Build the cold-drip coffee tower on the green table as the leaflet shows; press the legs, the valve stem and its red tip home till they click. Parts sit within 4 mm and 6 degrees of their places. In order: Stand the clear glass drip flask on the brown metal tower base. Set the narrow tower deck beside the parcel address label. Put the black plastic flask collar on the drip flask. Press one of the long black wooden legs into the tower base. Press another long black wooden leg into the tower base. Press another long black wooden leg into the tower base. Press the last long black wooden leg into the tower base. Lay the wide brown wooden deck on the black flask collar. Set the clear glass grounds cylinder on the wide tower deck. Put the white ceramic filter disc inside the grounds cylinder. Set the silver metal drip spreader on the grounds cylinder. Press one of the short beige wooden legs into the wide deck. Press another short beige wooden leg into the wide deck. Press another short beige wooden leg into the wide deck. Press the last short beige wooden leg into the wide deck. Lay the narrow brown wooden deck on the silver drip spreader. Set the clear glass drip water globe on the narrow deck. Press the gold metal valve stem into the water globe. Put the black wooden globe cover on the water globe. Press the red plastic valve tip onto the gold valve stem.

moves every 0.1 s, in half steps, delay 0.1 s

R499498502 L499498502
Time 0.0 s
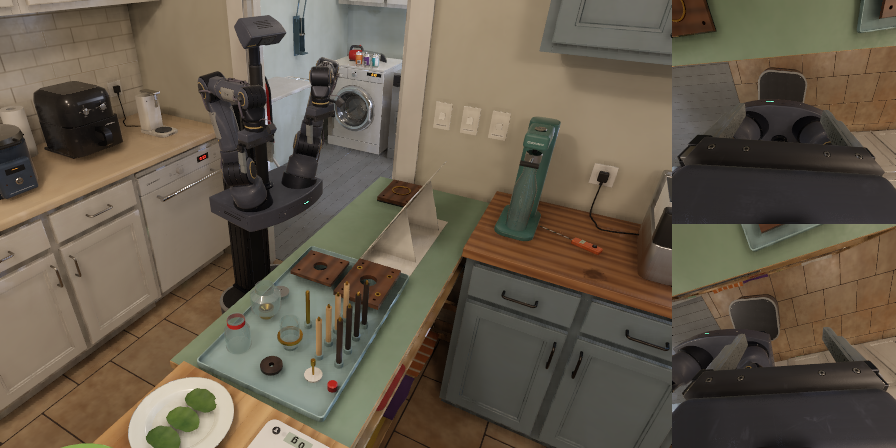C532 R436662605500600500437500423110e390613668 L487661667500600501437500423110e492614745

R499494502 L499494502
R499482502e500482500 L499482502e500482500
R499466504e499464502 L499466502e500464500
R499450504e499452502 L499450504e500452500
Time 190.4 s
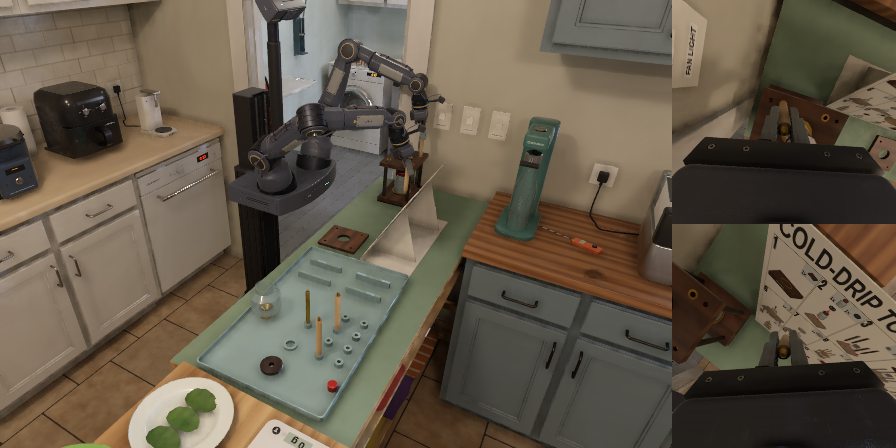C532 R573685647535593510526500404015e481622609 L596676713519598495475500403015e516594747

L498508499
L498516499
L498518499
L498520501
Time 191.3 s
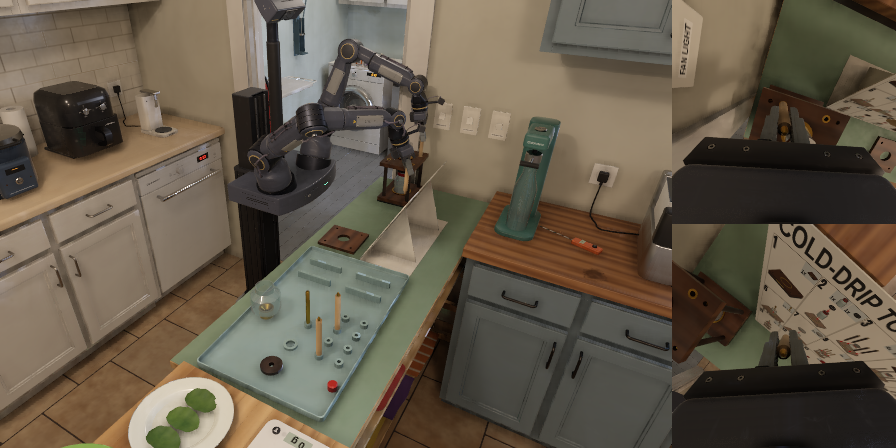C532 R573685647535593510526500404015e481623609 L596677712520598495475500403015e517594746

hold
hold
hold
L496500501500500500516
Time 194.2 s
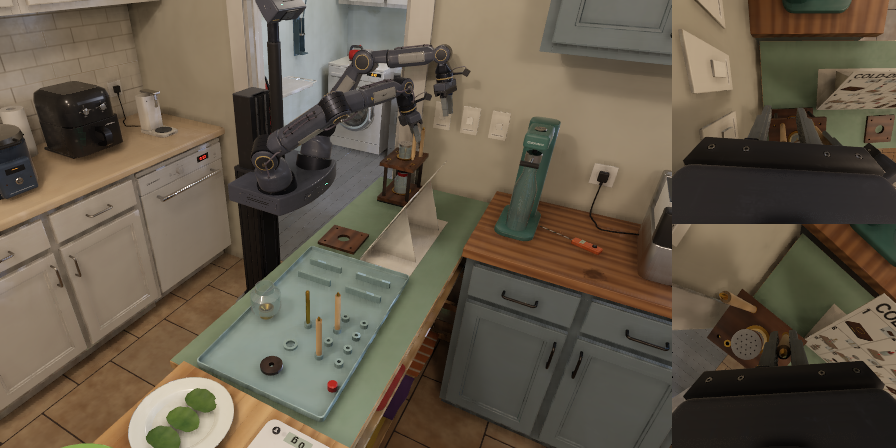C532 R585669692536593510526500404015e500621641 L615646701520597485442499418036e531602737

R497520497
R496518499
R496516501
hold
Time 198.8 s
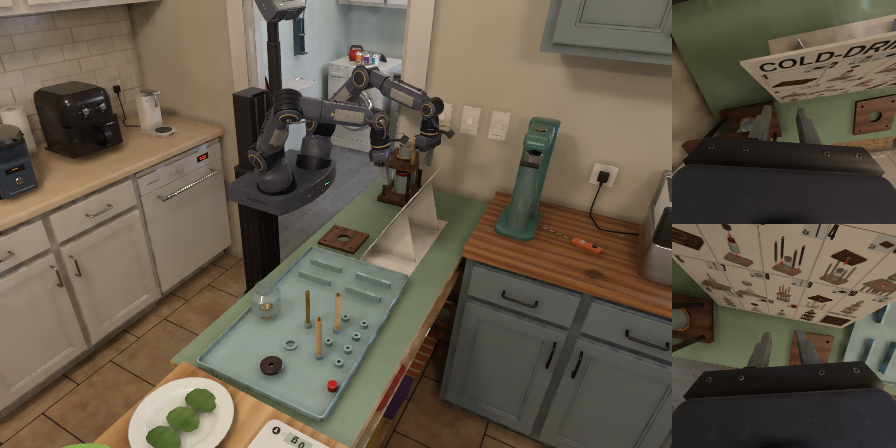C532 R547685625520598495475500403036e462611607 L589685658501600500430501429036e530611710

hold
hold
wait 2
R499498504 L501498502
hold
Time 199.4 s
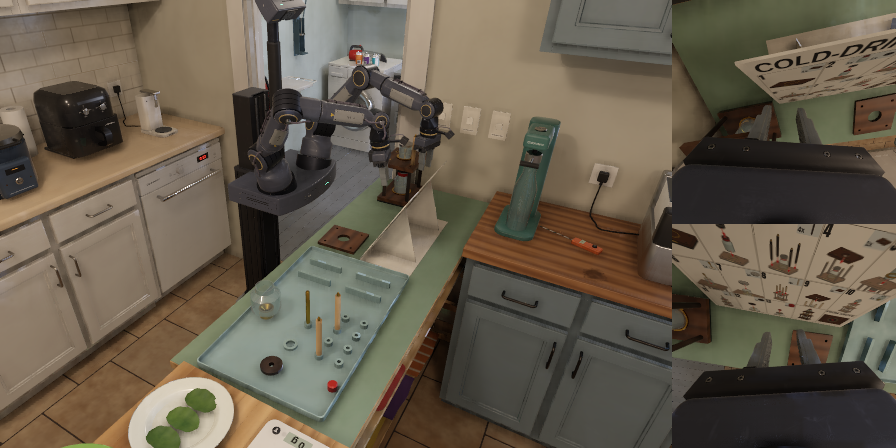C532 R547685625519598495475500403036e462611607 L589685658501600500429500429036e530611710

hold
R499498502
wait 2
B500497500
B500491500
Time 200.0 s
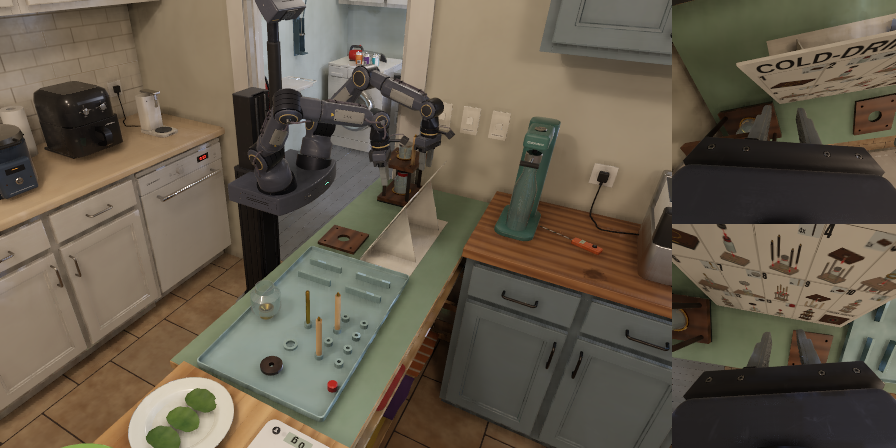C532 R547685625519598495475500403036e462611608 L589685658501600500429500429036e531611710

B500484500
B500477500
B500471500
B500463500
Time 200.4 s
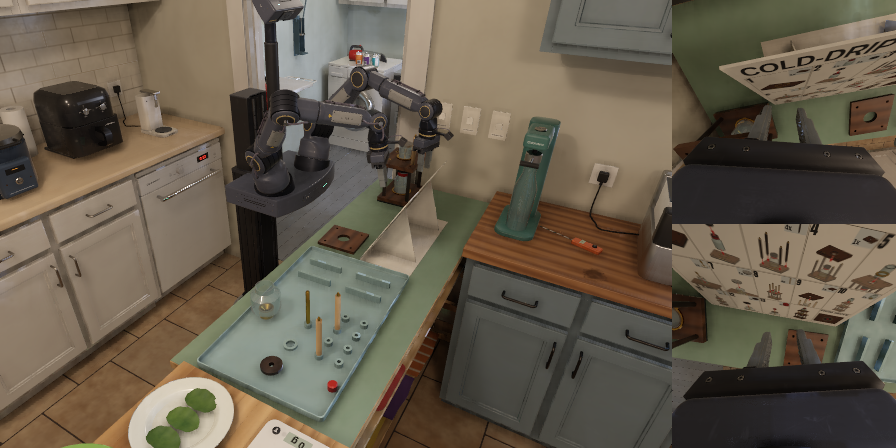C532 R545685621519598495475500403036e459611603 L587685655501600500429500429036e528611705

B500457500
B500451500
B500446500
B500441500
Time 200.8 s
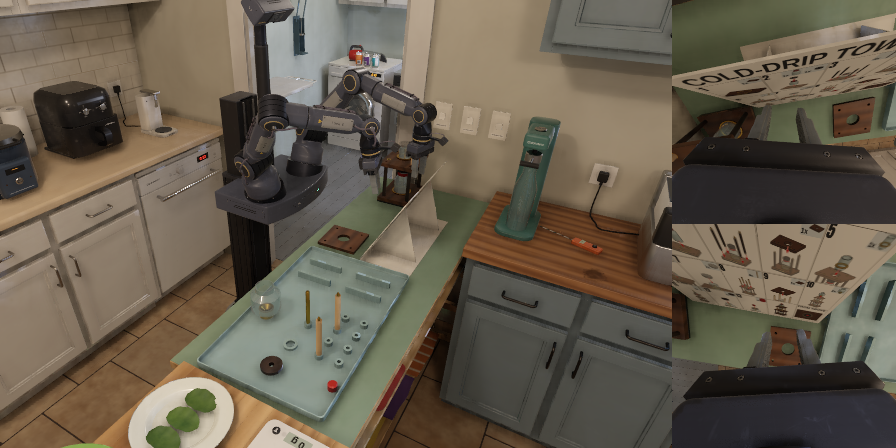C532 R536685606519598495475500403036e451611588 L578685639501600500429500429036e519611691

B500436499
B500434499
B500429500
B500428500
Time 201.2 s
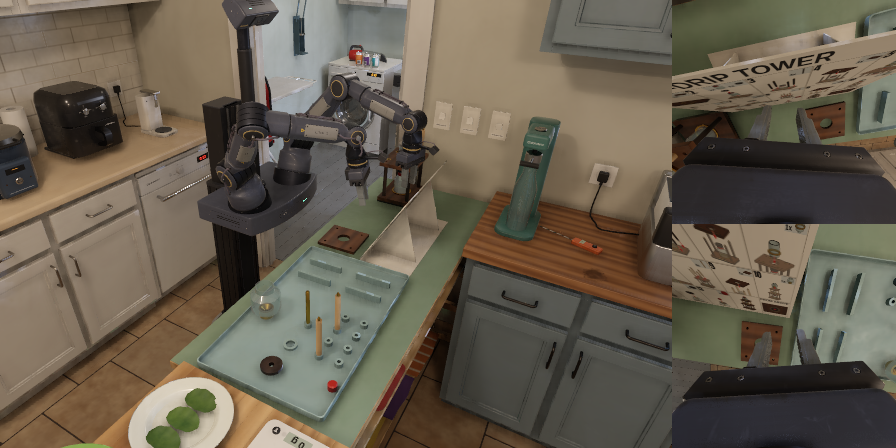C532 R526685586519598495475500403036e438611566 L567685620501600500429500429036e507611668

B500423500
B500422500
B500423500
B500423499
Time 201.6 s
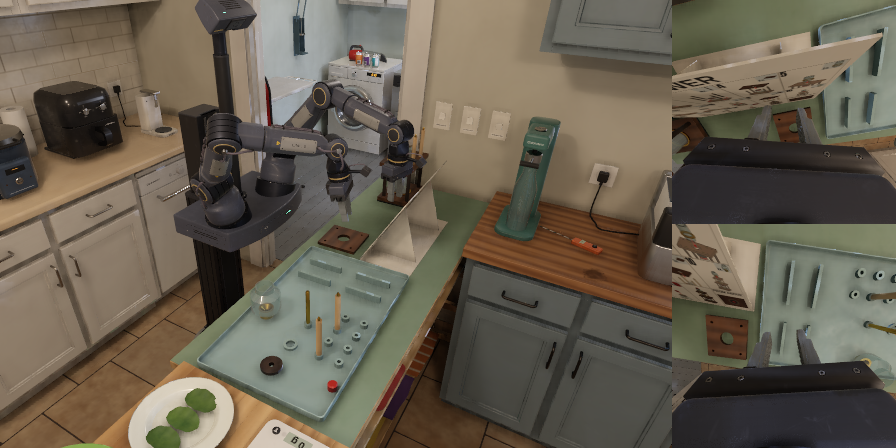C532 R510685560519598495475500403036e423611539 L552685594501600500429500429036e492611642

B500424499
B500423500
B500426500
B500428500
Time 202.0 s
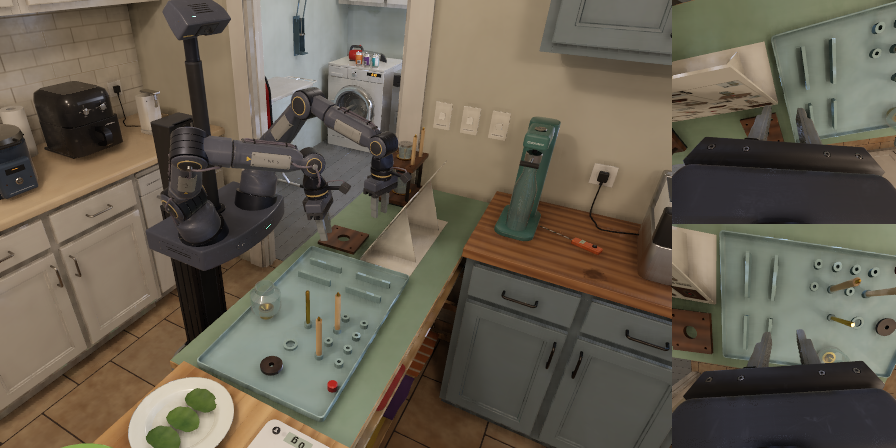C532 R494685533519598495475500403036e407611512 L536685566501600500429500429036e476611614

B500430500
B500435499
L500500506 B500438499
B500442500
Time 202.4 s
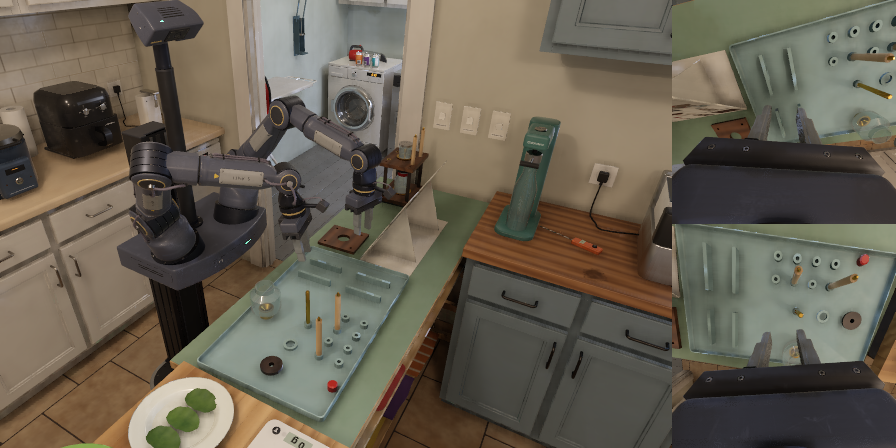C532 R478685504519598495474500403036e393611487 L520685538501600500429500430036e462611590

B500448500
B500453500
B500460500
B500466500
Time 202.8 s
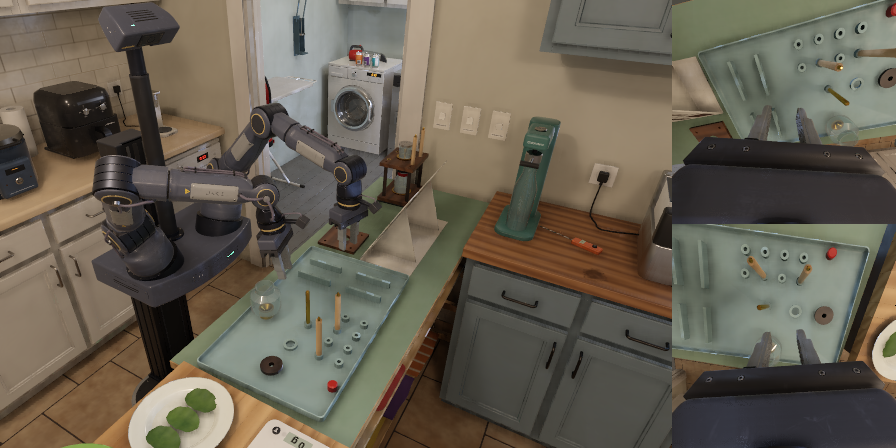C532 R468685487519598495474500403036e382611468 L510686520501600500429500430036e451611571

B500472500
B500479500
B500486500
B500493500
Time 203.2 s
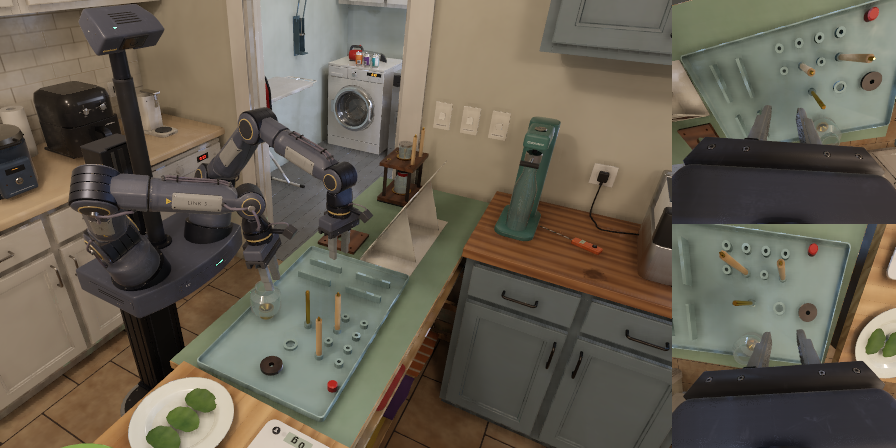C532 R462685476519598495474500403036e376611458 L503685509501600500429500430036e445611560

hold
hold
hold
hold
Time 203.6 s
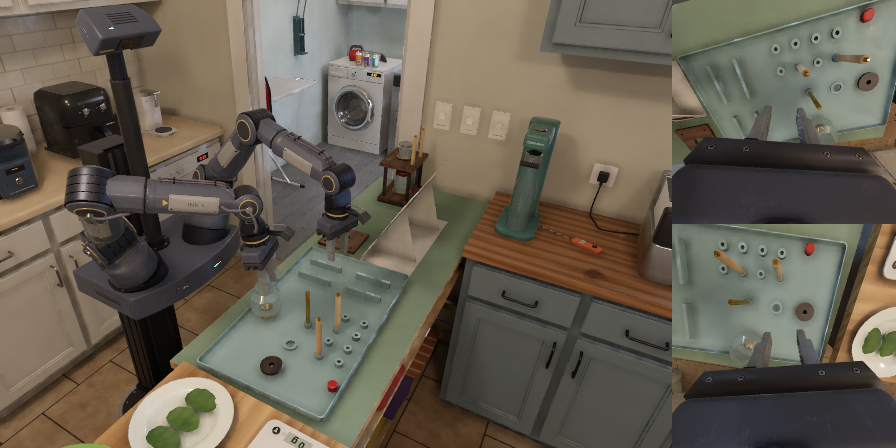C532 R461685474519598495474500403036e375611457 L502686507501600500429500430036e444611559

L499512487
L502528469
L504548447
L503556435500498500500
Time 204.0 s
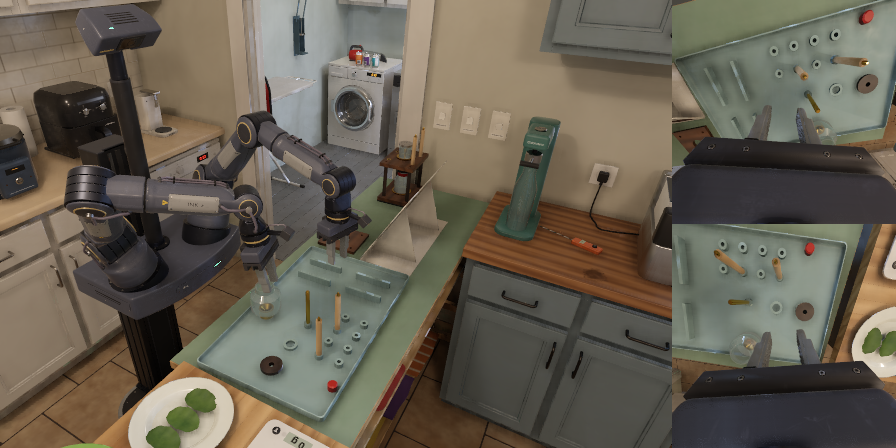C532 R460685474519598495474500403036e375611457 L502687505501600500429500430036e445614556

L503552443
L503538459
L501520480
hold
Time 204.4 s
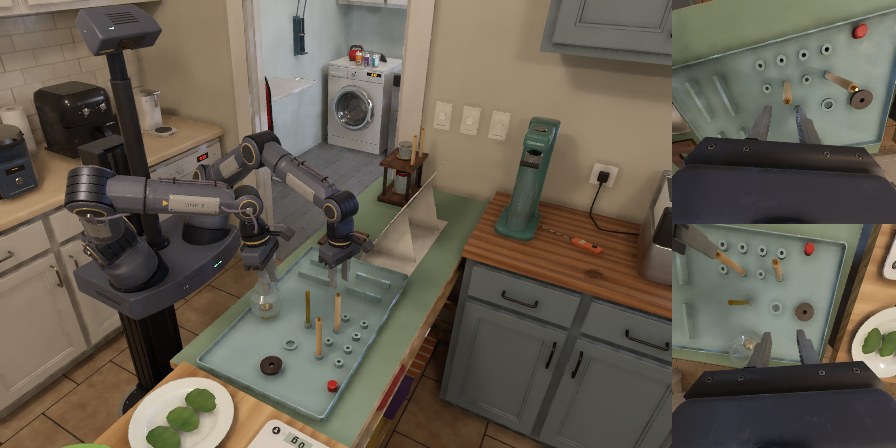C532 R461685473519598495474500403036e375611457 L504699492500600500430501429036e448625547

hold
hold
L497520503499500502500
L495544503
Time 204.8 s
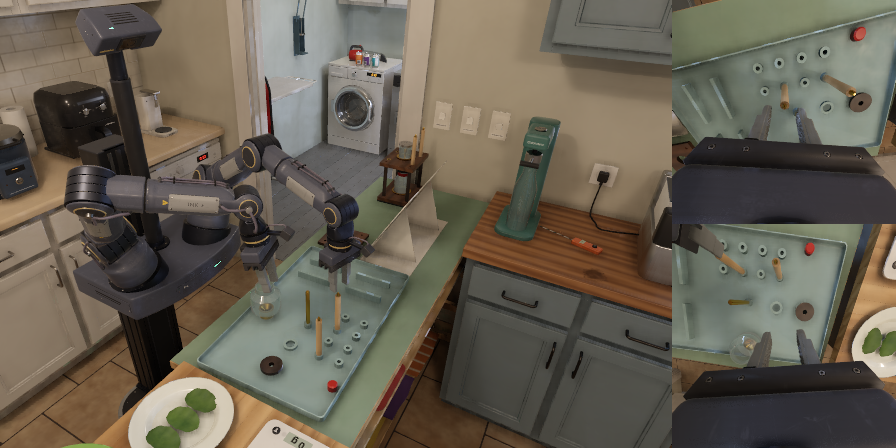C532 R460685474519598495474500403036e375611457 L504700491501600500430500429036e449626546

L495572503
L496582501
L498570501
L498548501
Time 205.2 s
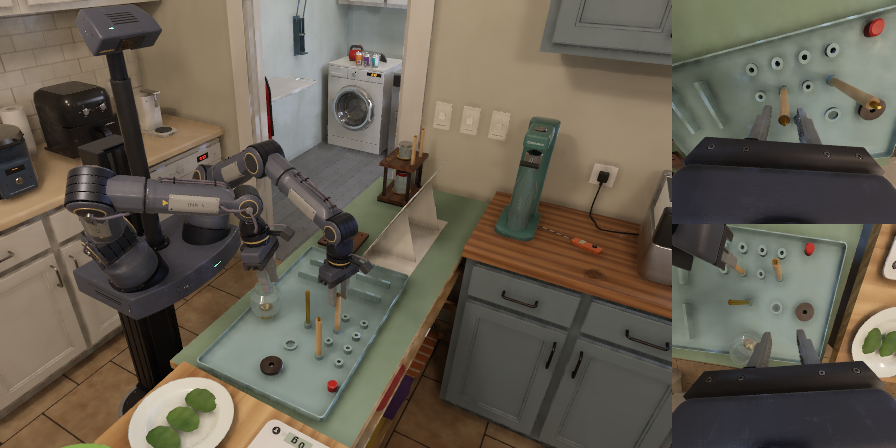C532 R461685473519598495474500403036e375611457 L503714491499600500430500429036e450629545

L499522502
hold
hold
L499498502500500500464
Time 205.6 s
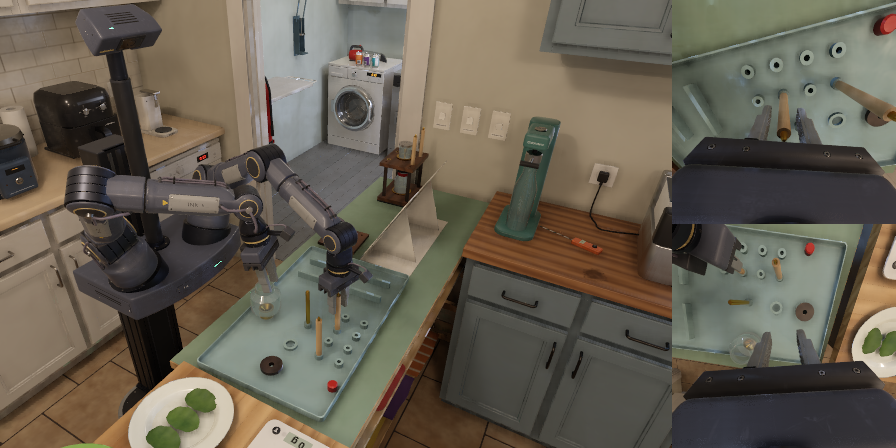C532 R460685473519598495474500403036e375611457 L503719491500600500430500429036e451632544

hold
hold
hold
hold
hold
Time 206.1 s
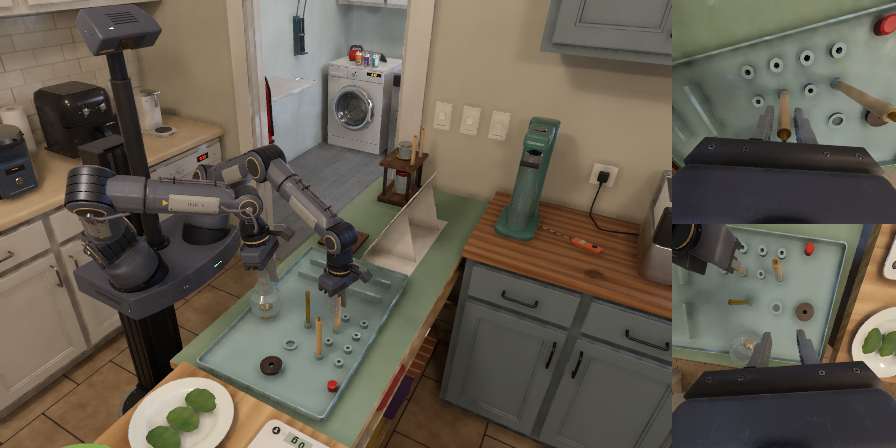C532 R461685473519598495474500403036e375611457 L503719491499600500430500429021e451632544

hold
hold
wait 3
L498476501
R501500502 L496452505
